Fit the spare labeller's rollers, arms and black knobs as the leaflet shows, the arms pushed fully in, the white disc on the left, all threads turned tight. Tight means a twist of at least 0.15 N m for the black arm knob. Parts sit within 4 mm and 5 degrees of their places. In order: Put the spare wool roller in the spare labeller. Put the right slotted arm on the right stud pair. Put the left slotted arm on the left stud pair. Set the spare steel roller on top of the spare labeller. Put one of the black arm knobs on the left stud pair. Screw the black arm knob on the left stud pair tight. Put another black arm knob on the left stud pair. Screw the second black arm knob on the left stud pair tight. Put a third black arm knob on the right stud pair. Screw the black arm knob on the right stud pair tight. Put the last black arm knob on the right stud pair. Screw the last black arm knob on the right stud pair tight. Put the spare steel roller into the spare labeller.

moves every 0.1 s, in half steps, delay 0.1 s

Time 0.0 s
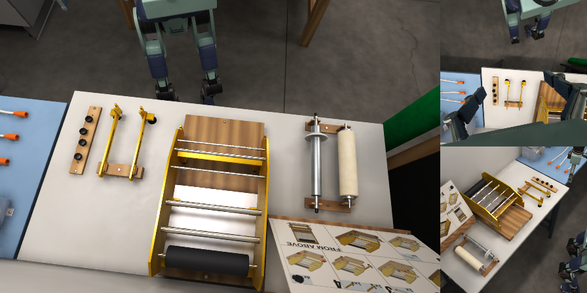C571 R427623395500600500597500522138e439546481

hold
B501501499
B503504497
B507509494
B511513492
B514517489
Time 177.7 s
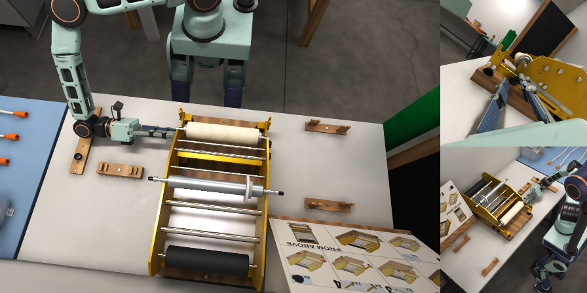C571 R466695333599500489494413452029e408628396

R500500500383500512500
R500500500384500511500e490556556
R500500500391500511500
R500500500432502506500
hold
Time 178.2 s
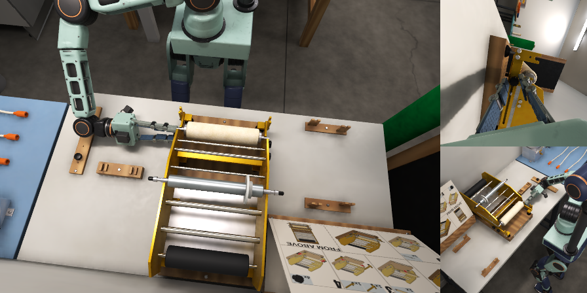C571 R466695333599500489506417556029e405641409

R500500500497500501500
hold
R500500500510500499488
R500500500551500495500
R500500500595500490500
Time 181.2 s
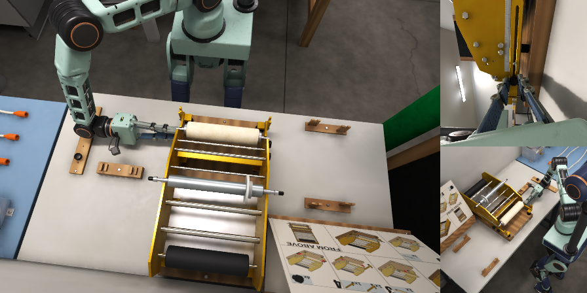C571 R466695333599500489497596471024e424616368

hold
R500500500500500500510
R500500500500500500506
hold
hold
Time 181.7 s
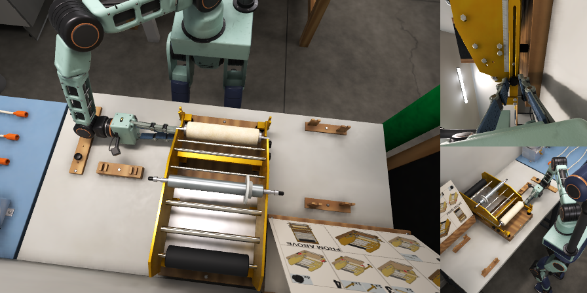C571 R466694333599499488497596471030e424616368

R496500502
R477498502
R457494503498498503516
R456482498483496515500
R462468492468492527500
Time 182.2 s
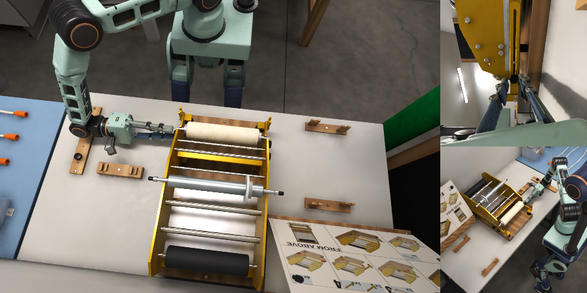C571 R461694334599500489497596471031e423616369

R472460489458490535500e513420520
R475458486451488540500
R474458488450486541500
R472462489451482542500
R468470491452476541500
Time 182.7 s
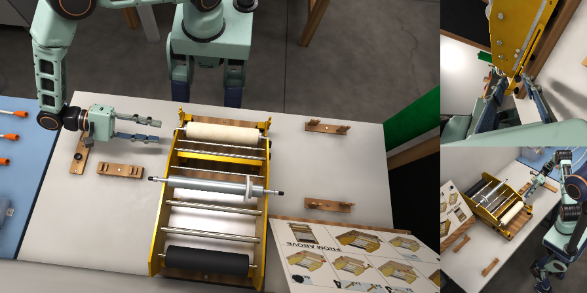C571 R452683331594534492470567432046e429591376

R465478499455472540500
R463482502458470539500
R462482504458466539500
R460488503459464538500
R456490502462462537500
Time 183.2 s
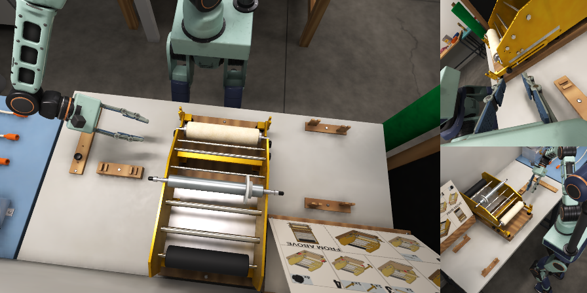C571 R442677331576565496477520405046e438575382

R453494506466458535500
R451496506467454536500
R447500504471450534500
R447504504475448531500
R446508503477448533500
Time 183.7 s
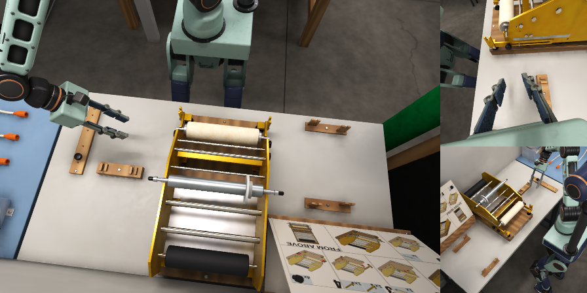C571 R429676332551586500519488403046e444568386

R443508504477448533500
R442510498478446531500
R435514489480444530500
R430520479484442528500e486514496
R425526468488438526500e475528486
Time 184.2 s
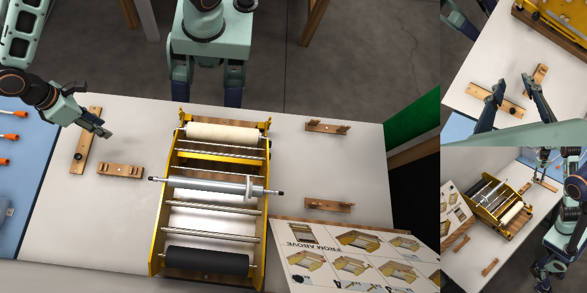C571 R412679331524597500569483430046e444567387

R421530461492438523500
R422530455494440520500
R432528458495448518500
R442526465495456516500
R460516477495470511500
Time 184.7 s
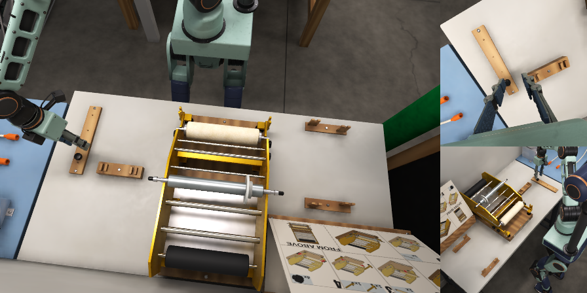C571 R392687321504600501597496477046e437578381

R475510486497482508500
R490504493500492504500
hold
hold
hold
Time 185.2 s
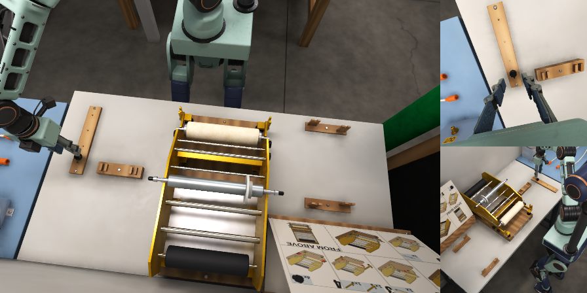C571 R387689318500600500599500490046e436580379

hold
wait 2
R500522500500500500491
R498546499
R498558499
R497556501
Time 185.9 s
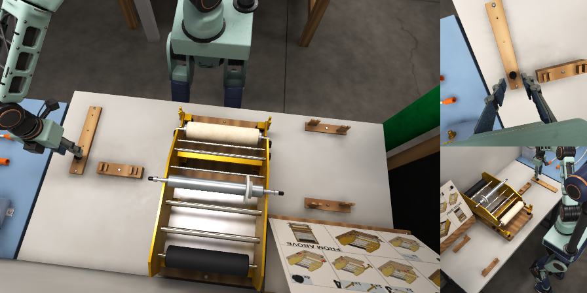C571 R387696318500600500599500489036e434583378

R499542502
R499528502
R498512499
hold
hold
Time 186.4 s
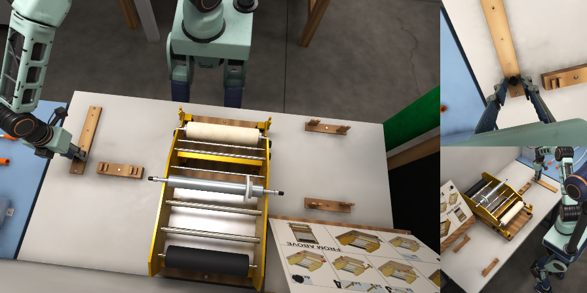C571 R386704318500600500599500489036e433587376

R502500501500500500481
hold
R500500500
hold
hold
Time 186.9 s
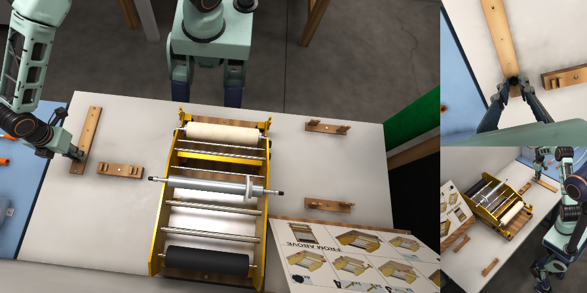C571 R387704318500600500599500489023e433587376

hold
hold
R500500500500500500490
hold
hold
hold
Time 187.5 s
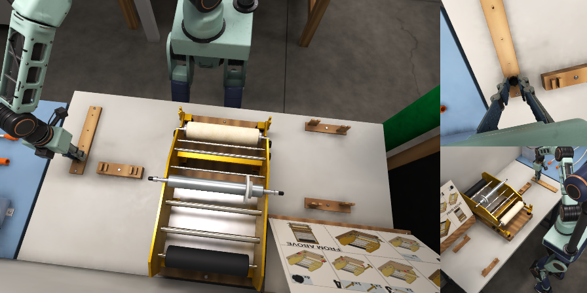C571 R387704318500600500599500489023e433587376

hold
R500472500
R503444502498500499500
R520426513497496493500
R543426525498490489500
R564438537496486483500
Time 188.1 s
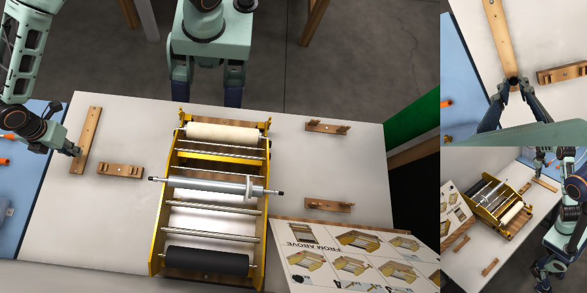C571 R390692320502600498600498492023e436577382

R583452549495484478500
R590462549493482474500
R594466542490478467500e498472558
R603472528487474458500e480492554
R605478515484472451500
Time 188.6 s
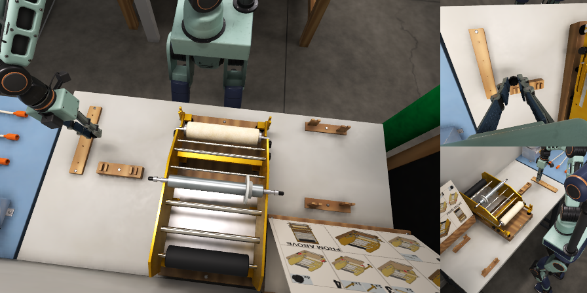C571 R411680330522597494597479508023e439567396

R604488501479470444500
R601494491476470437500
R591504488472472437500
R584514488470476436500
R572524487467480436500
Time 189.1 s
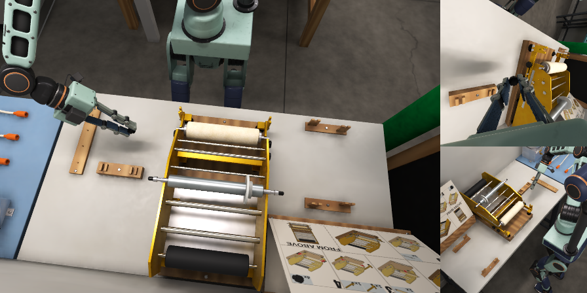C571 R440677330573567488564438544023e420585403

R559532486466484438500
R550542482466488438500
R542550479467492441500
R532548480473494454500
R529544485481496466500
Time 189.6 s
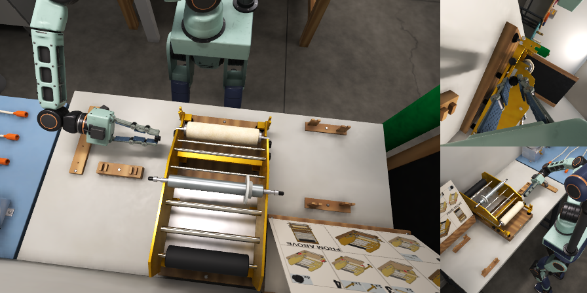C571 R454688326598512486518433572023e407628398

R525534490490498482500
R517522496
R507510500
hold
hold
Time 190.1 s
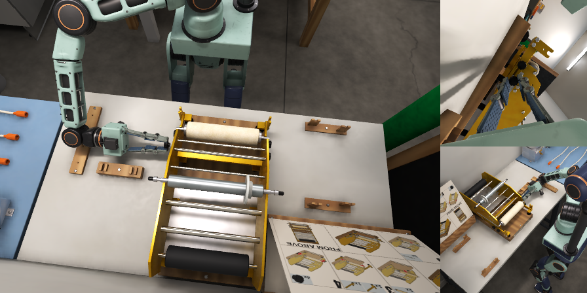C571 R459694324599499487509436576023e407638396

hold
hold
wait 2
R510500499
R517500499
R516498498
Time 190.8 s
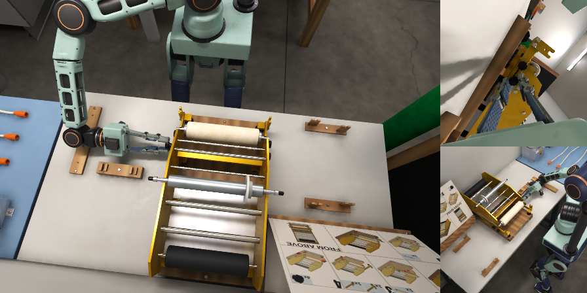C571 R460694324599500487510436576023e407637396

R508498498
R506500499
hold
hold
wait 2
R504500500
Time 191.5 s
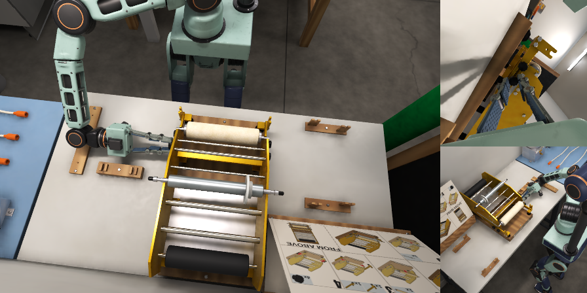C571 R462694323599500487510436576023e407637396

R507500500521500497500
R507500500558500492500
R507500500583500489500
R506498502592500490500
R506498502593500489500
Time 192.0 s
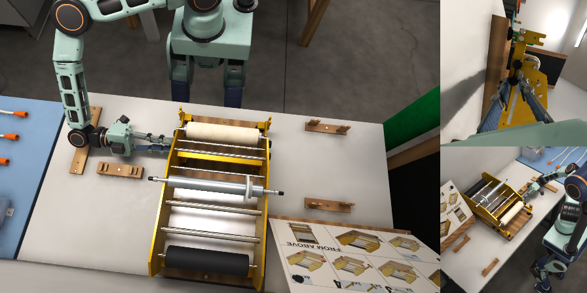C571 R463694323599499486505408539023e409633392

R506498502592498490500
R507496500592498490500
R506498499593498489500
R507498497593498489500
R507500497593500489500
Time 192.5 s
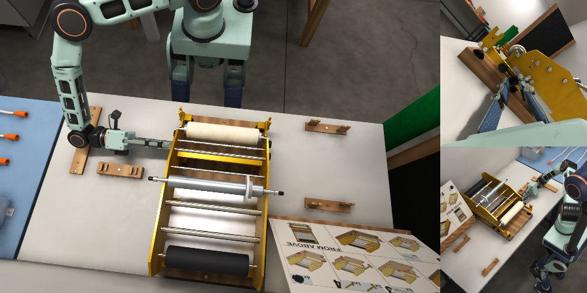C571 R463694323599500487493416447023e414625381

R507500497593500489500
R507502497593500489500
R507502500595500490500
R507504500592500490500
R506502502595500490500
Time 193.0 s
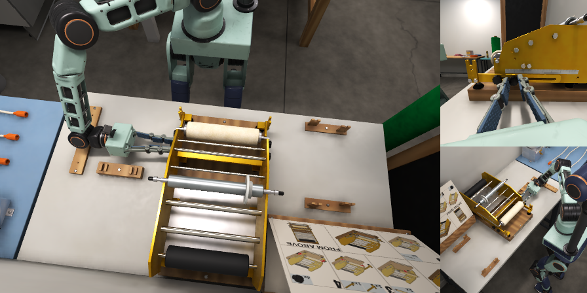C571 R463694323599499487487488402023e420621372

R508502503595500490500
R506500502592498490500
R506500502592498490500
R506500502595498490500
R508500503593498489500
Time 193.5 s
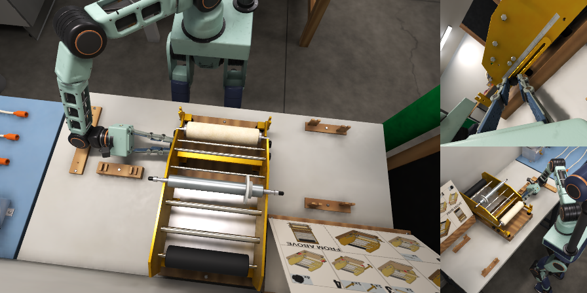C571 R464694323599499487490563423023e425620366

R508498503592498490500
R508498503593498489500
R508498503570500491500
R506498502534498496500
hold
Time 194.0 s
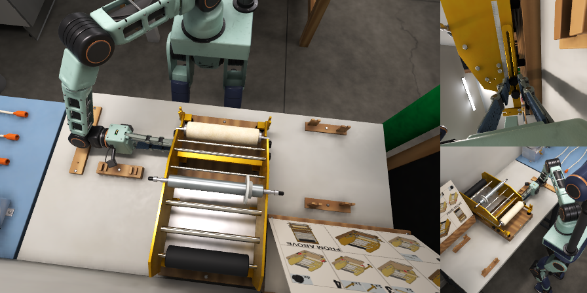C571 R464695323599500487499599489023e430619360

R506498502501498498500
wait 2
R501498503
R496498502e487504513
R495498504e488504511
hold
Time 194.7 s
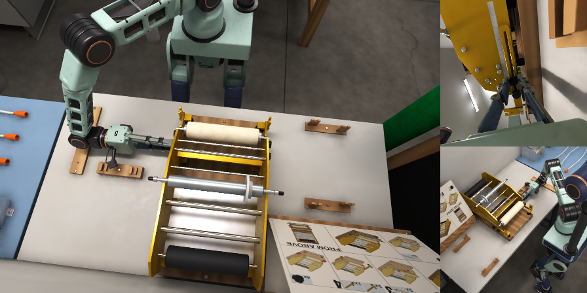C571 R464695323599500487499599490023e429620361

hold
R500500500500500500500
hold
hold
hold
R496500502452500505510e469504533
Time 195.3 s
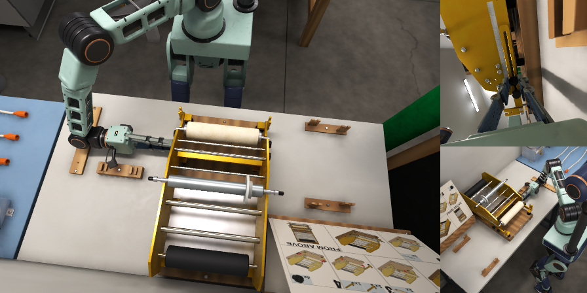C571 R464695323599500487499599490023e429620361

R496498502403500511506
R496498502387500513500
R500500500386500514500
R500502500385500512500
R500500500385500512500
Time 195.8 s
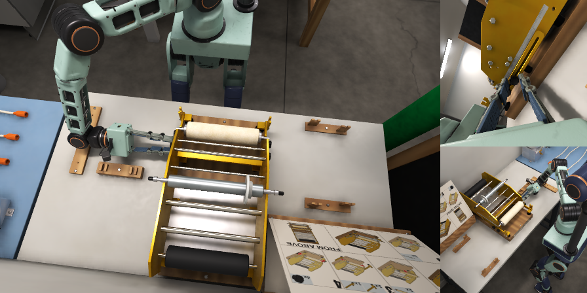C571 R463694323599500487489553416029e420621372

R501502498387500513500
R502500501386500514500
R500500500387502513500e473518542
R501500498385500512500
R500500500387500513500
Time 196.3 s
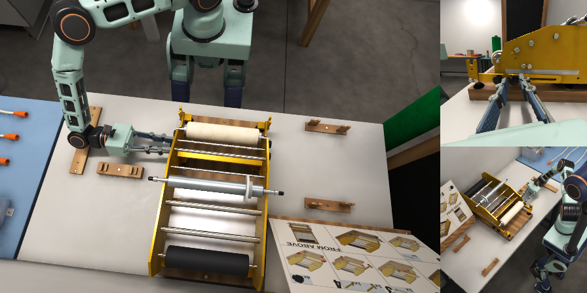C571 R463694323599499487488450414029e414626382

R501500498387502513500
R502500501387500513500
R502500501386500514500
R501500498389500514500
R501500498385500512500
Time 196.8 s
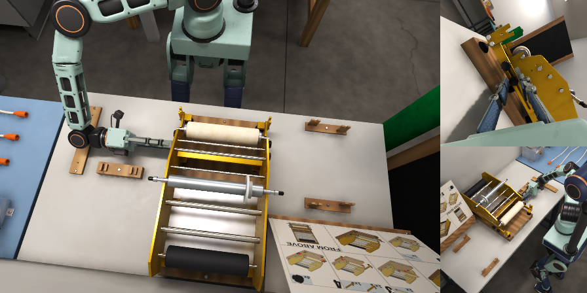C571 R464694323599500487500400504029e409633392

R501500498385500512500
R502500501394500513500
R500500500435502508500
R500500500477502502500
hold
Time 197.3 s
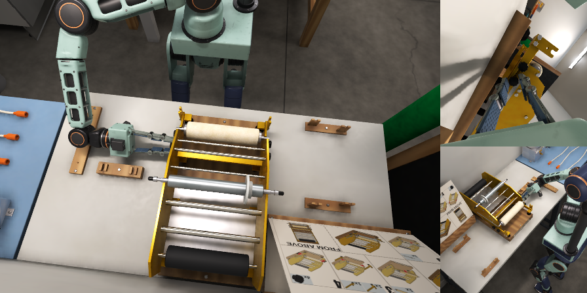C571 R464694323599500486510436576029e406641400

hold
R500500500549498494488
R500500500597498489500
R501500498613500487500
R500500500613500487500
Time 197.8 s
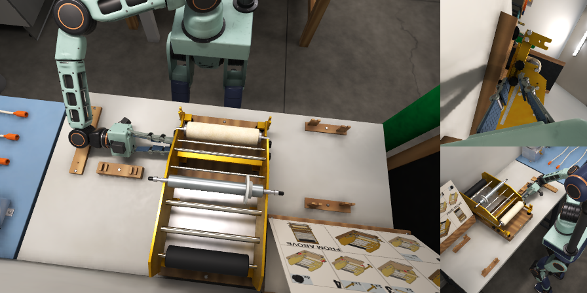C571 R464694323599499487505408540024e408634393

R500500500613500487500
R500500500612500489500
R500500500615498488490
R500500500616498487500
R500500500613500487500
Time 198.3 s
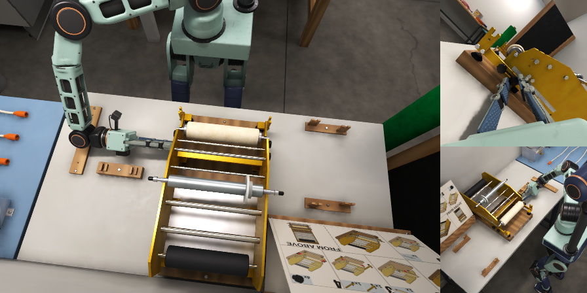C571 R464694323599499487491422438023e414626382

R500500500612500489500
R500500500613498487500
R500500500613498487500e521488471
R498498499615498488500
R498498499616498487500
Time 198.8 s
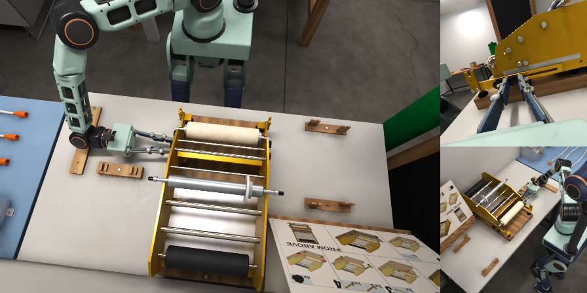C571 R464694323599499487487519403023e420621372

R498498499613500487500
R498498499613500487500
R498498499611500486500
R498498499606500487500e510498488
R498498499565500492500
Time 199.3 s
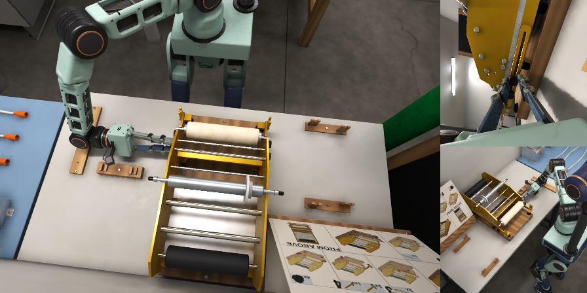C571 R464695323599500487495592461023e426619365

R498498499514500497510
R498498499455500504506
R497500501408500510500
R499502502390500512500e469510537
R502502501387500513500
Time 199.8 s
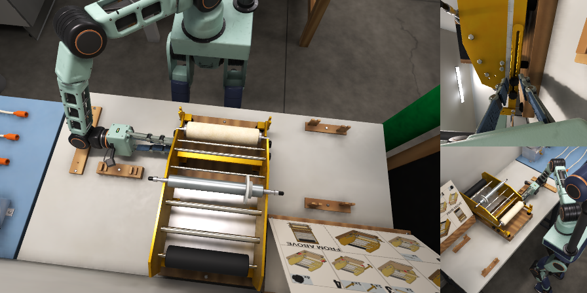C571 R464694323599499487495589456029e424620367

R500500500384500513500
R500500500386500514500
R500500500387500513500
R500500500387500513500
R500500500387500513500
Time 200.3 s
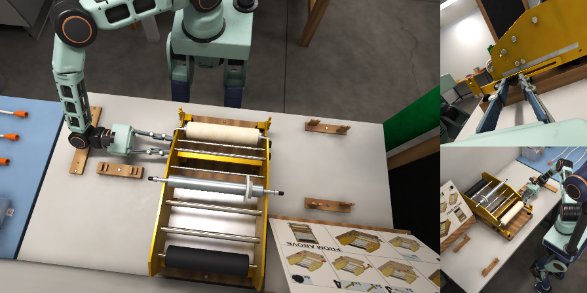C571 R464694323599500487487501401029e417623377

R501500503387500513500
R500500500387500513500e475530546
R500502500387500513500
R500500500387500513500
R500500500387500513500
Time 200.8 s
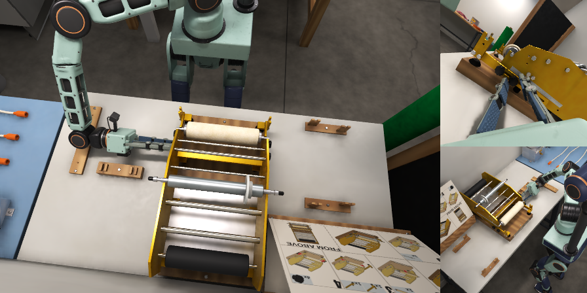C571 R464694323599500487495408462029e409632391

R500500500387500513500
R500500500387500513500
R500500500387500513500
R500500500395500511500
R500500500434500507500
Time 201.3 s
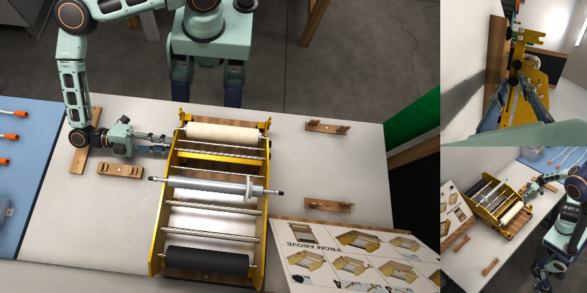C571 R464694323599500487508422562029e406643401

R500500500477500502500
hold
hold
R500500500549500494488e502482489
R500500500597500489500
